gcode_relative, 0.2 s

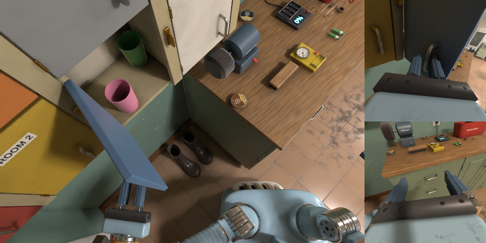R 321 -259 947, 85 46 -26, 50 -86 9, 94. L 200 487 1235, 99 -11 0, -11 -99 0, 24. Camera 146 316 1781, 33 10 -94, 0 -99 -11

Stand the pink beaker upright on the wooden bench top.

T2 G91 G1 X-7.2 Y0.3 Z-0.3
